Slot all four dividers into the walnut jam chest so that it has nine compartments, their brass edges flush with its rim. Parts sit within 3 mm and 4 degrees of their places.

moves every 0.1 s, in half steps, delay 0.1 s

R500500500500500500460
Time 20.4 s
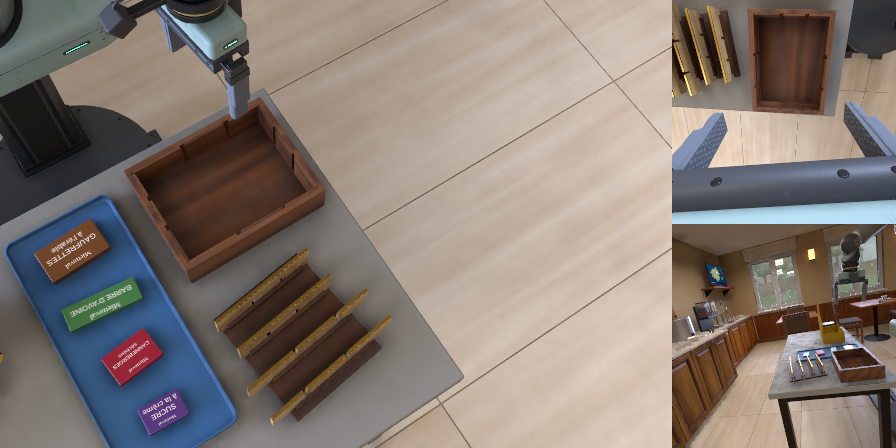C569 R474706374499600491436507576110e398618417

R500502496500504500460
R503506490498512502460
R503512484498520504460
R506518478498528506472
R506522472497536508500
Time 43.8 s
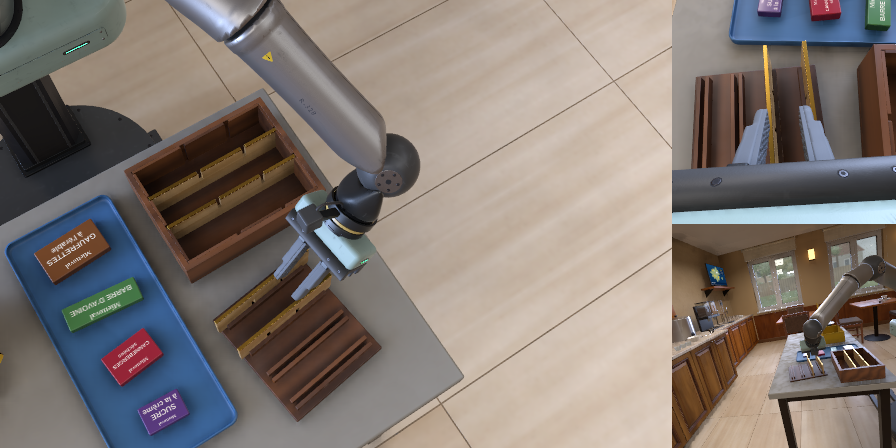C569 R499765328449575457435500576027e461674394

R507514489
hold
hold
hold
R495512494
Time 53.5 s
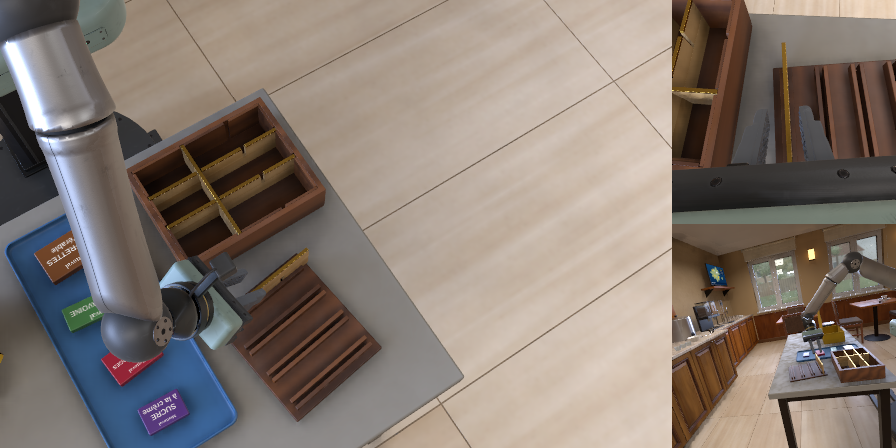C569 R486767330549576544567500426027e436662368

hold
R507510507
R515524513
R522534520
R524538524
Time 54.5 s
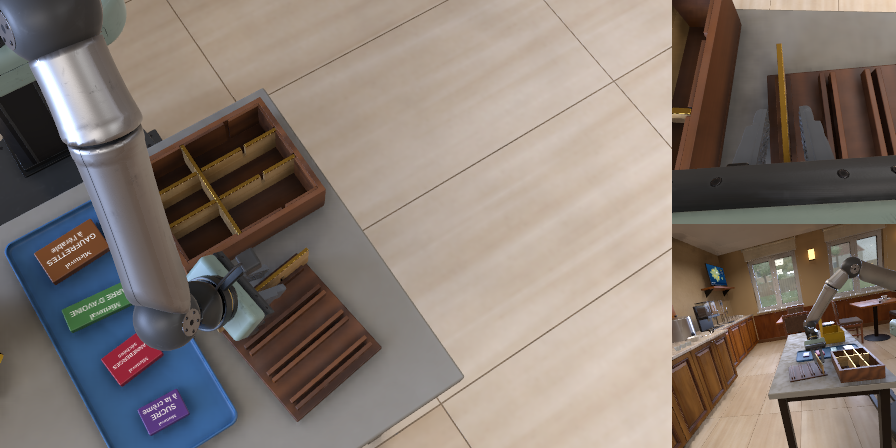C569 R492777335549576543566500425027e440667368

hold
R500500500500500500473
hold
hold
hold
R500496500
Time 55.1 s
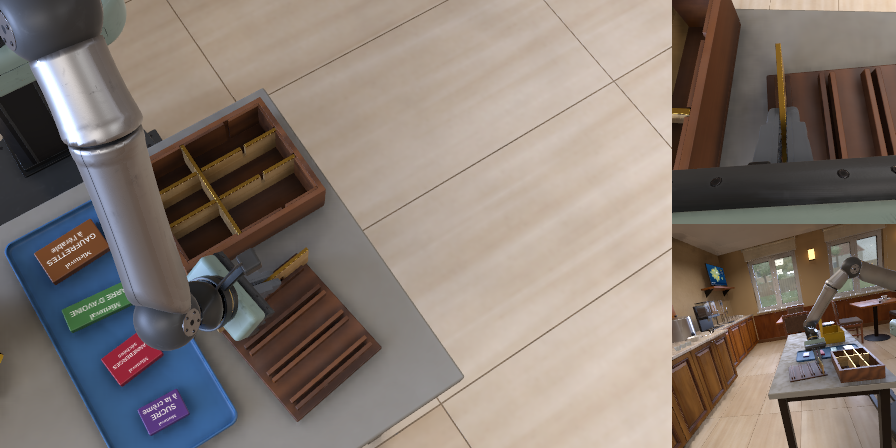C569 R492778335549576543566500425004e440668368

R500478500
R500456500
R500430500e490460523
R500412504500496500500e487452531
R496424520500484500500
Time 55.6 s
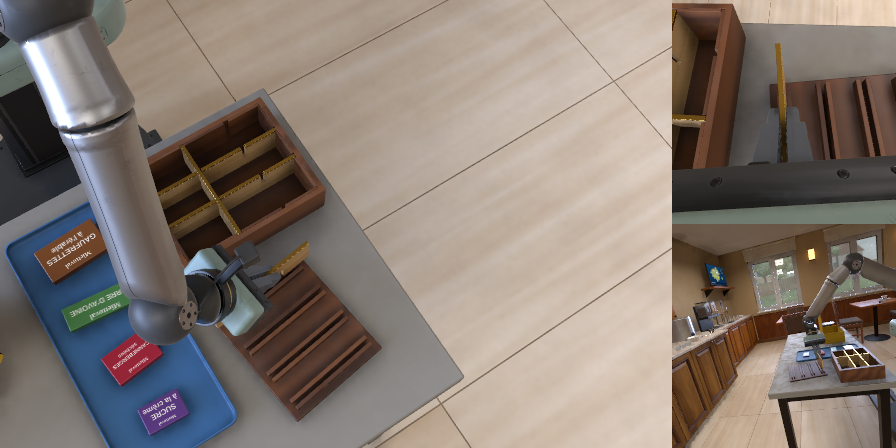C569 R492768335550576543566500425004e439662371

R493452534502472500500
R494478544502466500500
R492494546500462500500
R490498545500462500500
R490500545500462500500
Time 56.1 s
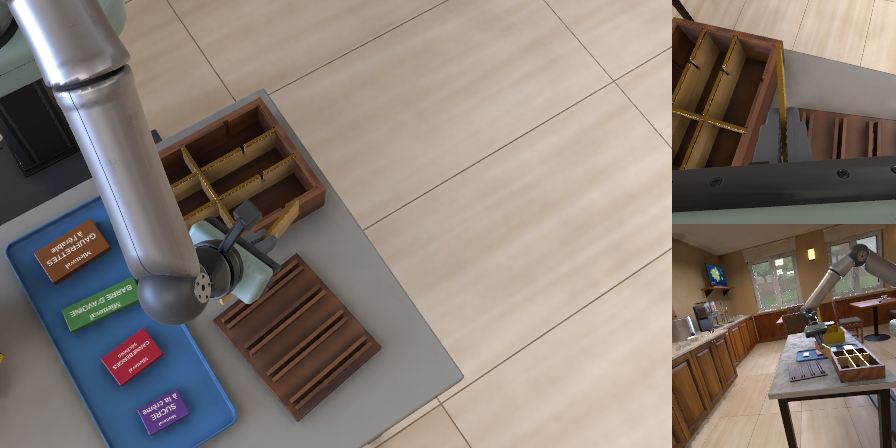C569 R491756344537575554583500444004e438656376

R490500547500462500500
R490500545500462500500
R490500543502462500500
R490500543500462500500
R490500543500462500500
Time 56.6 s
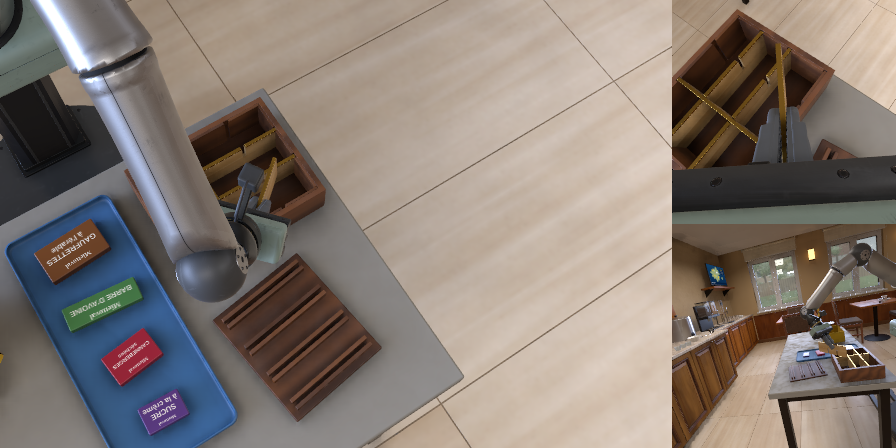C569 R488756357515575564597500477004e441656379

R488500543500462502500e520502526
R488502543500462502500
R490500543500462500500
R489500541500462500500
R489500539500462500500
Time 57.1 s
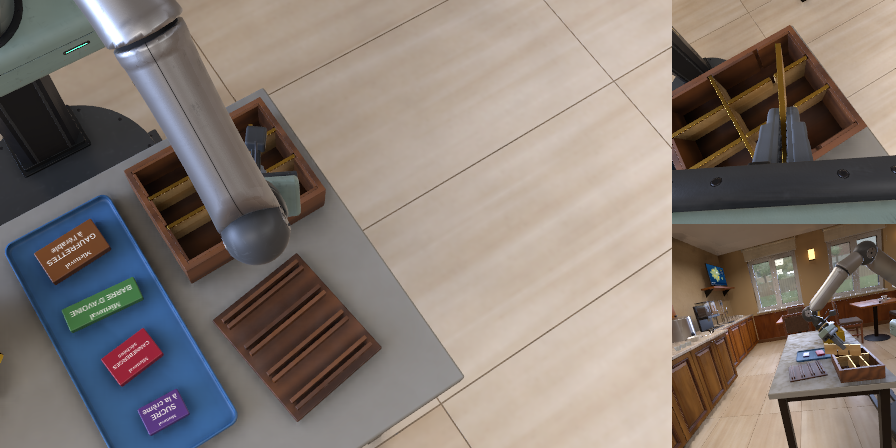C569 R485757369491575565599500514004e445656386

R491500541500462500500
R491500541500464500500
R491506539500464502500
R491514533500468502500
R496526520500480500500
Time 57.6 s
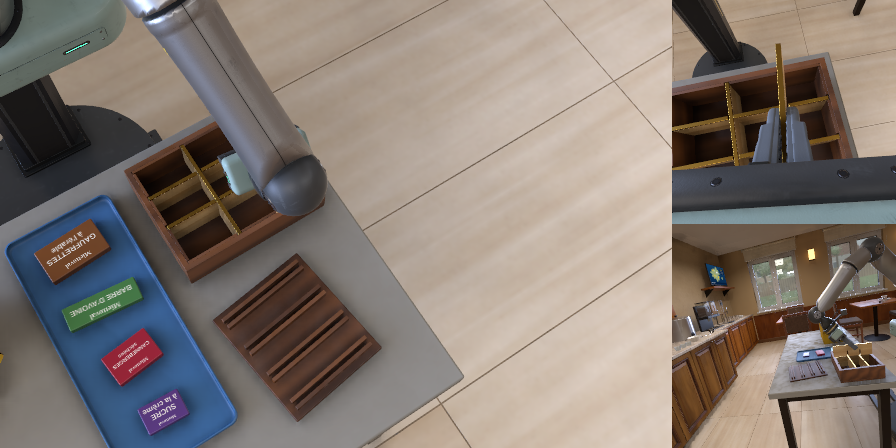C569 R483757380469576558588500547004e449655393

R497534508500492500500
R500524502
R500508500
hold
hold
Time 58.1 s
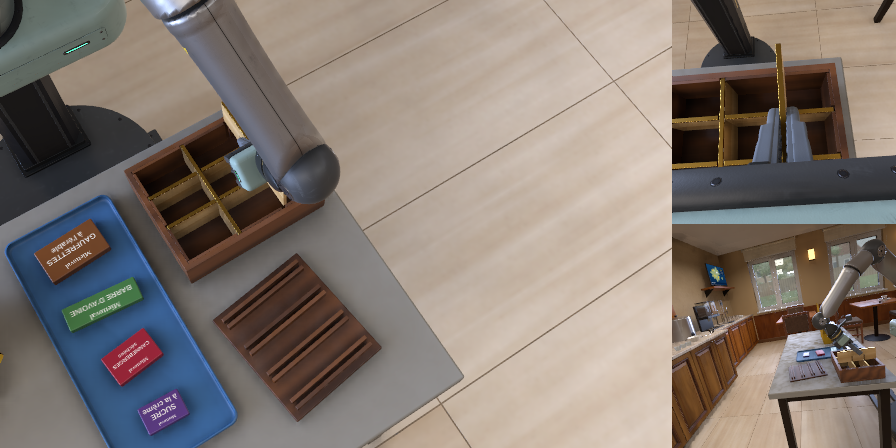C569 R482763383463575554583500556004e451658394

R500502500
R500506498
R500510498
R500512500
R500518502
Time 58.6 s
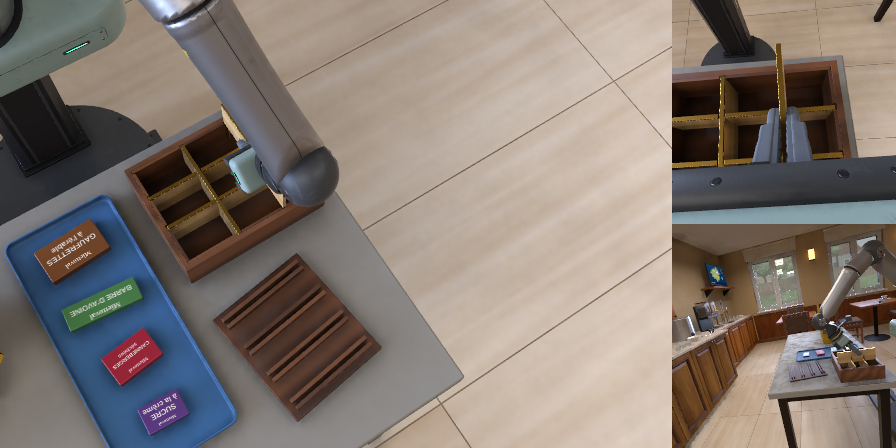C569 R482764383463575555583500555004e452659393

R500524500
R500532500
R500538500
R500538500e514524499
R502534498
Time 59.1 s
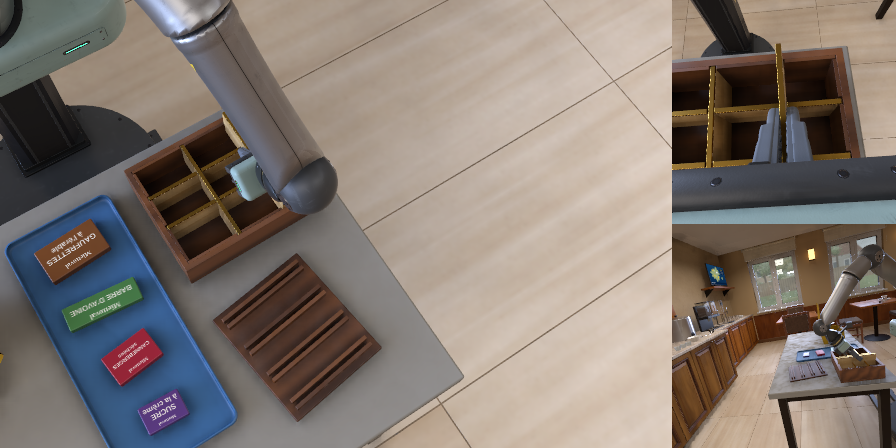C569 R482772383463575555583500555004e454664392

R500526500
R500516500
hold
R500502500
hold
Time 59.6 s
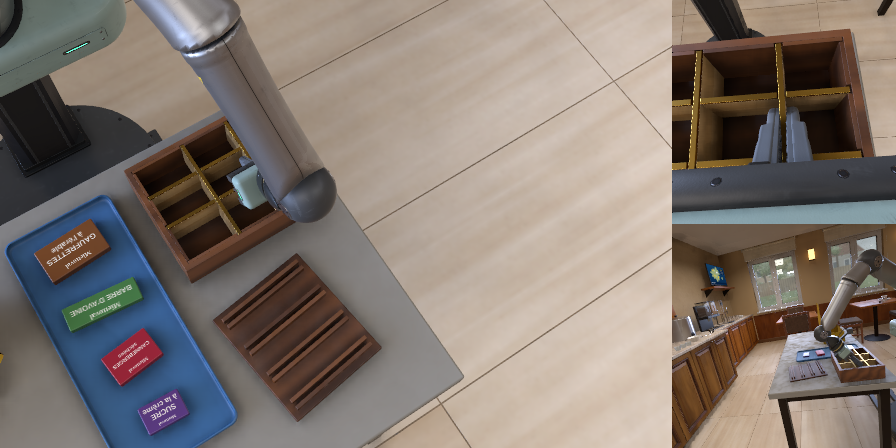C569 R482778383464575555583500555004e456668391

hold
R500502500500502500523
hold
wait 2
R500490500
R500474500
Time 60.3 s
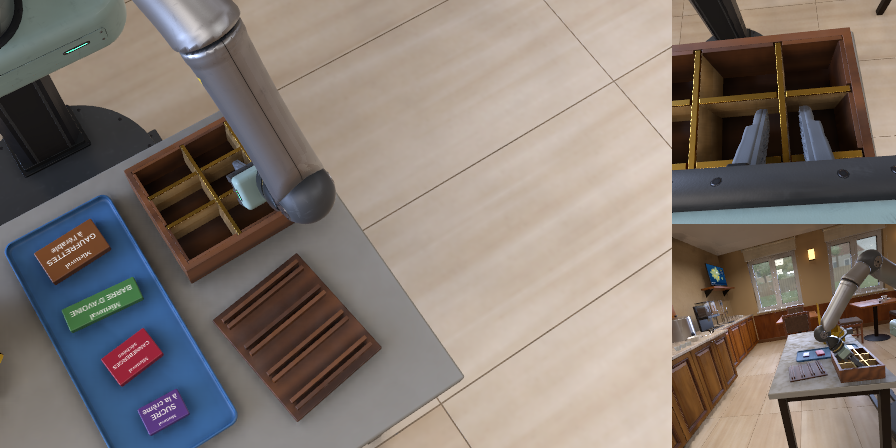C569 R482778383464575555584500555027e456668391

R502456498
R504438496
R509428487
R514426475
R519428469
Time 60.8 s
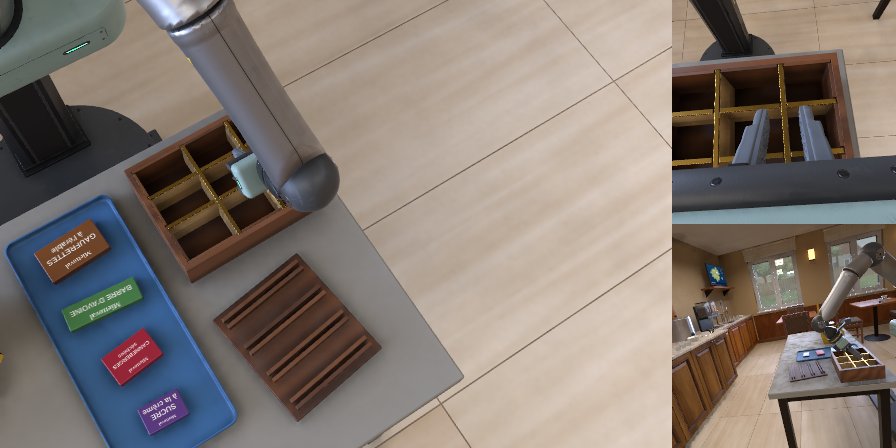C569 R483764381464576555584500555027e452660393

R521432470
R518442473
R514458479
R507476489
R502492496
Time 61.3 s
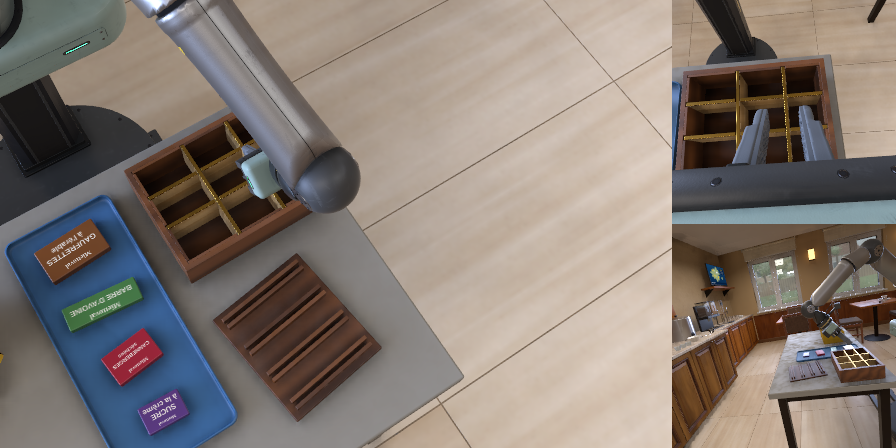C569 R488748374464576555584500555027e449657391

hold
hold
hold
hold
hold
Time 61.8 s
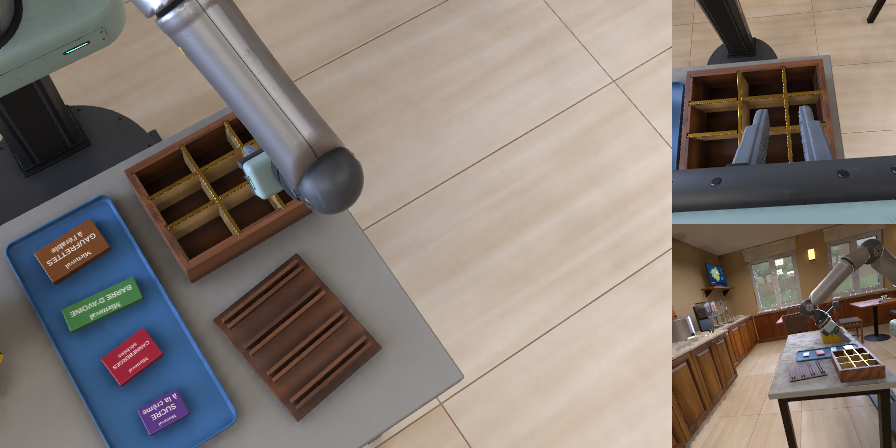C569 R488746373464575555584500555027e449657391

hold
hold
hold
hold
hold
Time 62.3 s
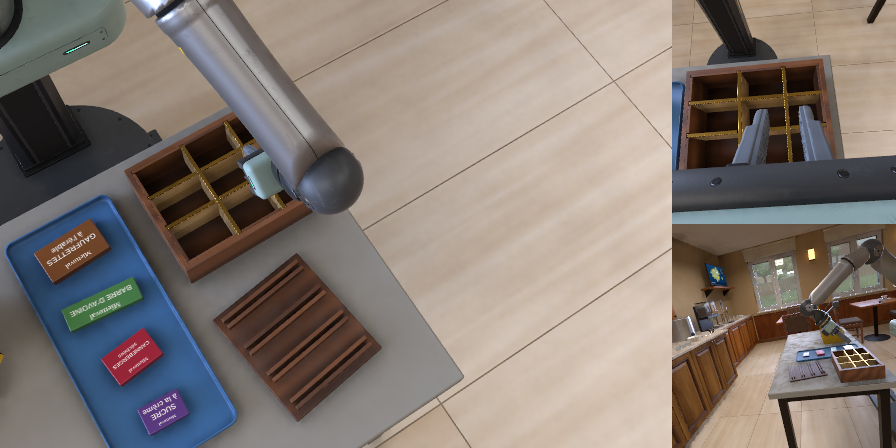C569 R488747373464575555584500555027e449657391

done
